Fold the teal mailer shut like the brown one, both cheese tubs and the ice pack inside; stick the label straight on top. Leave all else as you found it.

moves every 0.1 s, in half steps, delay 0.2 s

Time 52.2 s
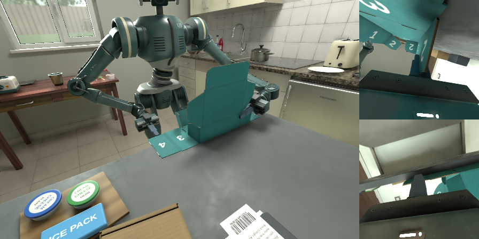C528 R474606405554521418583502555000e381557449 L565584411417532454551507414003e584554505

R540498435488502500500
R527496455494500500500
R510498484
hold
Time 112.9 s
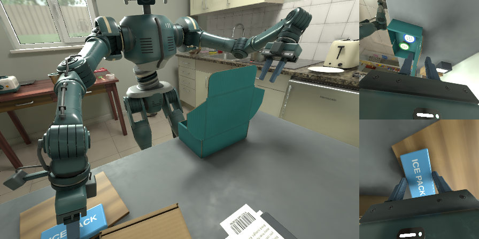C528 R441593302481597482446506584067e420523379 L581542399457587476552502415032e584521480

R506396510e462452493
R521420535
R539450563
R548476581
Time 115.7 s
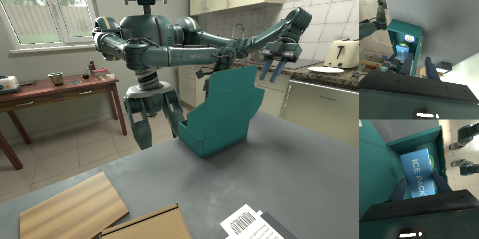C528 R535576394480596481449506586067e470517397 L581542400457587476552502415032e584521480

R500568500e504526514
R500536500
hold
hold
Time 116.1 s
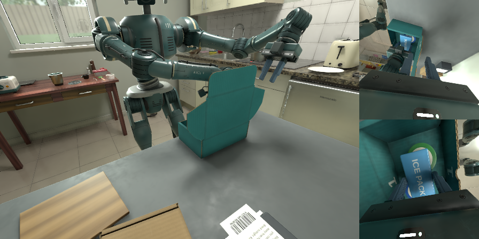C528 R535590394480596481449506586067e472523401 L581542399457587476552502415032e584521480

hold
R498502500500500500511
hold
hold
hold
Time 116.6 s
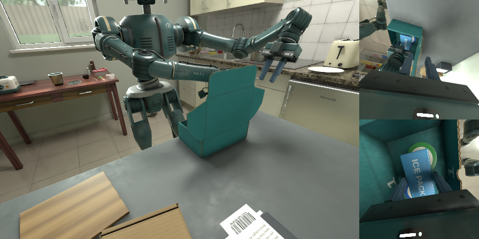C528 R535591394480596481449506586076e471523401 L581542400457587476552502415032e584521480

R500476500
R498434502
R492406500
R478404495
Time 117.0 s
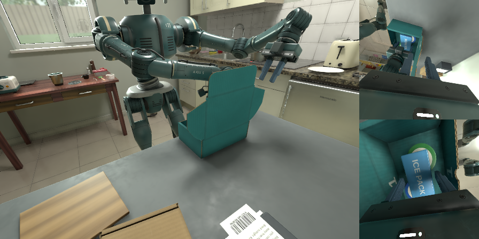C528 R535584394480596481449506586078e471520399 L581542400457587476552502415032e584521480

R462418485502500496460
R445442473506500490460
R435464466512500484460e405488440
R435474466517500478466
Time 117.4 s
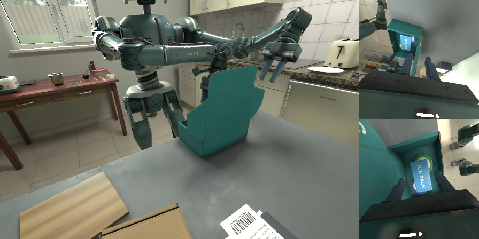C528 R527567391484597483449507586066e461514389 L581542400457587476552502415032e584521480

R441478469521500472500
R443480469523498471500
R441482469521498472500
R441482469521500472500
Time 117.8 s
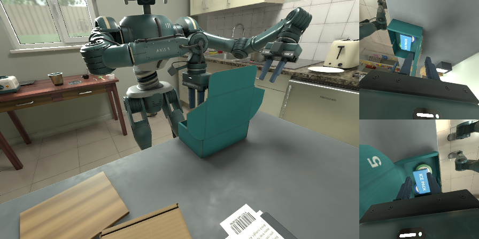C528 R514561384504600497449505586032e436515379 L581542400457587476552502415032e584521480

R443482469521500470500
R443480469521498470500
R443480469521498470500
R445480465523500471500
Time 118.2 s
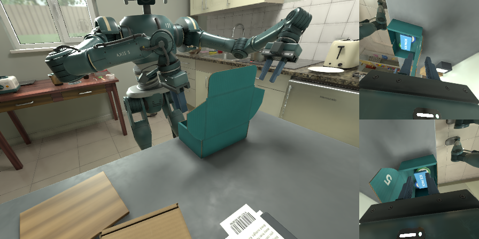C528 R501557377526596512449503586032e412518378 L581542400457587476552502415032e584521480

R457482457523500473500
R481484446521498472500
R507488440521498470500
R529494443521500470500
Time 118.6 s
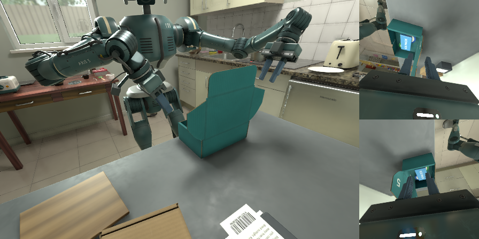C528 R492553367546585528449500586032e399521381 L581542400457587476552502415032e584521480

R543498443519500474500e548512493
R551498439515500478500
R543496451508500486500
R521500478502500494500
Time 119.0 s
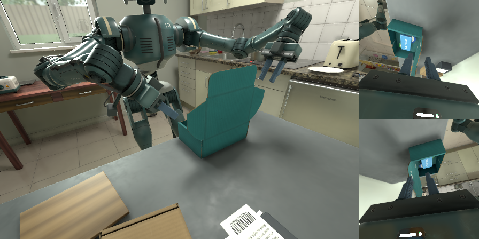C528 R500552354561569539448497586032e409524380 L581542399457587476552502415032e584521480

hold
R500500500
hold
hold
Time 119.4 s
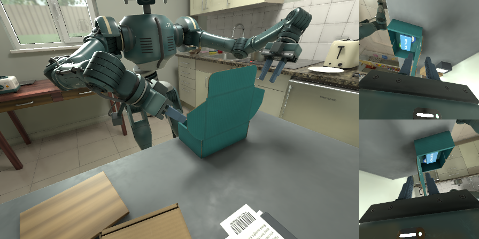C528 R503552351563567540448498585032e412524380 L581542400457587476552502415032e584521480

R520520512 L486526492
R537540523 L474552485
R547550527 L470564481
R541544525 L472558483
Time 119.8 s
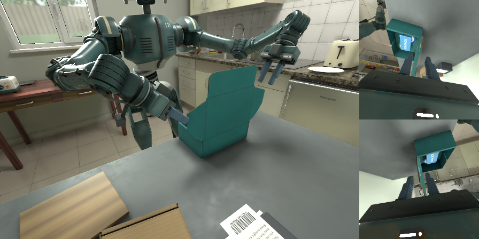C528 R507556354563567540448498585032e415526380 L578548398457587476552502415032e583524480

R526528517 L482534490
L494510496
L500500500
R498500498500500500468 L500500500500500500468
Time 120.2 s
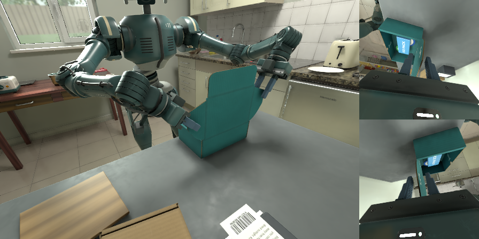C528 R513562357563567540448498585032e418530381 L575556396457587476552502415032e581528479

hold
R500498500
hold
hold
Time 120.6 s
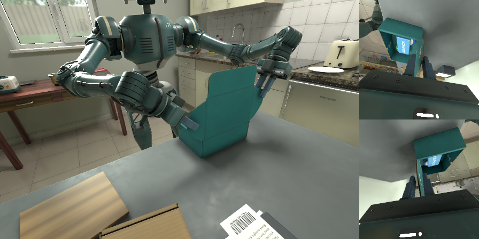C528 R513562357563567540448498585010e418529381 L575556396457587476552502415010e581528479

hold
R500500500500504500500 L500500502500498500500
R496500506498516498500 L496500506498486498500
R492502512496530498500 L492500512496472498500
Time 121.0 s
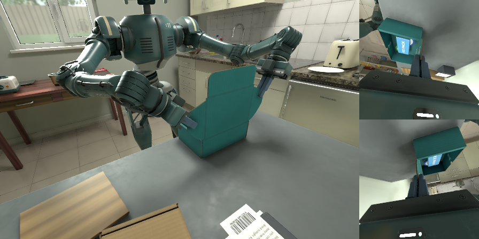C528 R513562357563567539449498586002e418530381 L575556396457587476553502415002e581528480

R492502518496536498500e430502508 L490500516494464498500
R492502518496536498500 L488500514496464498500
R494502518496536496500 L490502512496464498500
R494504518496536496500 L488502512494464498500e509510542
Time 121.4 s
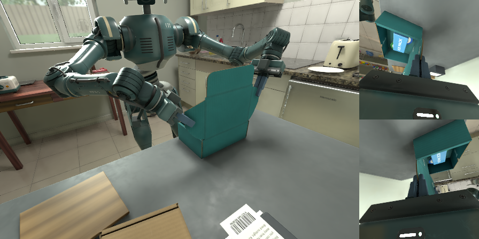C528 R511562360572566520472502596002e404531383 L573556398466587463571498430002e584533489

R496504520498536496500 L488502512494464498500
R496504520498536496500 L488502512496464500500
R498504520498534496500 L488502510496464500500
R500504520498534496500 L488502510494462500500
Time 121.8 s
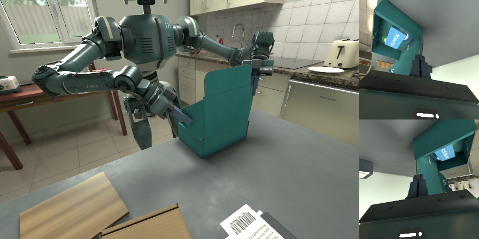C528 R510562364577564496500506600002e395530386 L570556401479585451587494452002e585535498

R502506520500534496500 L486502508494464500500
R502506518500534496500 L486502506494464500500
R504506518500536496500 L486504506494464500500
R504506518500536496500 L486504506494464502500
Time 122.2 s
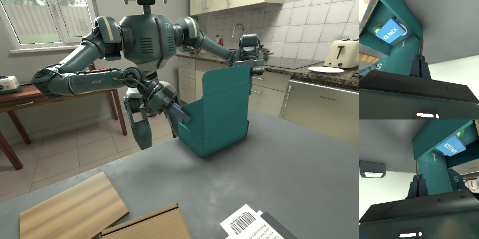C528 R510563368576560474527508596002e393535388 L567557403494582443597492478002e585538503

R506506518500534494500 L486504506494466502500
R506506516500534494500 L486504504494466502500
R508506516500534494500 L486504504494464502500
R508506516500534492500 L486504502492464502500
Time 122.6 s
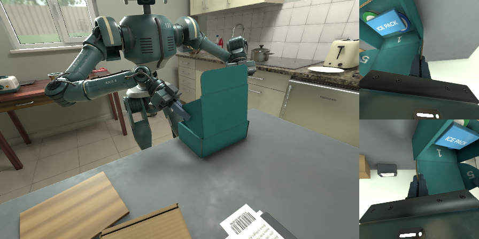C528 R511564371568556453553507585002e399545392 L564557404509579439600493506002e583542503

R510506514500534492500 L486504502492466502500
R510506514500534492500 L486504500492466502500
R512506512500534492500 L486504500492466504500
R512506512500534492500 L486504500492466504500
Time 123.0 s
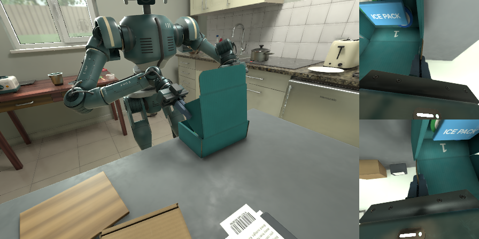C528 R512564375556551435574504567002e409555398 L561558404525575439594496533002e579547499

R512506512500534490500 L486504498490466504500
R510508512500532490500e553524525 L486504500490468502500
R504514512490520488500e522516521 L488510506484482496500
R498520512480506486500 L490516514476496487500
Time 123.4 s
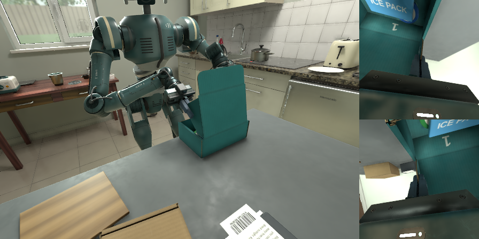C528 R514565377541547422589498546002e421562404 L558559404538572442583502556002e573552494

R494522512474500485500 L488520520474502483500e503514556
R492524512474498487500 L490522518474502481500
R492526510474496487500 L492522516474504481500
R492526508472494489500 L492522516476508479500
